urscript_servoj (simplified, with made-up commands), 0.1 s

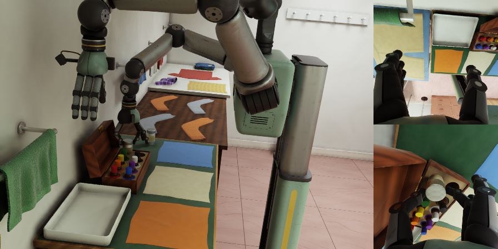R joints 107 20 -122 94 -62 14 -48, 549 -111 109, 0 1 -100, -85 -53 0, 36, tips 0 -28 145, 23 78 146, 0 26 146, -23 78 145. L joints -24 146 22 84 -80 51 -158, 521 425 423, 0 0 -100, 0 -100 0, 126, tips 0 76 145, 23 -74 147, 0 -74 147, -23 -74 147. Torso joints 739. Base. Camera 208 1389 733, 6 -94 -33, -99 -9 8
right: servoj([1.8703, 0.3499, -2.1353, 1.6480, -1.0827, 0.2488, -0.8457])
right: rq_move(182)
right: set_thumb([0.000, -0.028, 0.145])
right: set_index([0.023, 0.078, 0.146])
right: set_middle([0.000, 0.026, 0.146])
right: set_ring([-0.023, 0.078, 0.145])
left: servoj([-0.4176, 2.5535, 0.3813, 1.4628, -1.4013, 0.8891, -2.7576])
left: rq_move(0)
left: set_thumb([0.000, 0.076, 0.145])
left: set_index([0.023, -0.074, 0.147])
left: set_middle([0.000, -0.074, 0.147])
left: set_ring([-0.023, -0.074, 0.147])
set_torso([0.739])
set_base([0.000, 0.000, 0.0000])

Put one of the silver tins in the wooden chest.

right: servoj([1.8503, 0.3478, -2.1418, 1.6415, -1.0712, 0.2320, -0.8486])
right: rq_move(212)
right: set_thumb([0.000, -0.014, 0.141])
right: set_index([0.023, 0.078, 0.145])
right: set_middle([0.000, 0.006, 0.140])
right: set_ring([-0.023, 0.079, 0.144])
set_base([0.000, 0.000, 0.0002])
